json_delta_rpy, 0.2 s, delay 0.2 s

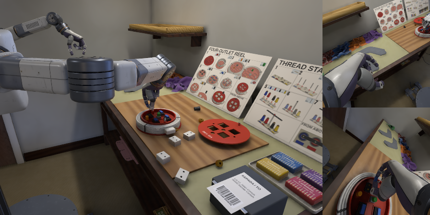R 558 -232 871, 1 4 -100, 16 99 4, 7, tips 18 31 106, 18 62 108, 7 43 65, -10 41 58, -22 41 53. L 422 360 1030, -10 -36 -93, -97 23 2, 27, tips 15 -14 124, 21 -77 125, 6 -34 76, -9 -32 67, -20 -34 61. Base. Camera 162 -966 1225, 49 78 -39, 85 -53 0

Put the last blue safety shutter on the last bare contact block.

{"right": {"position": {"x": 0.1, "y": -1.7, "z": -5.5}, "grip": 0.03}}
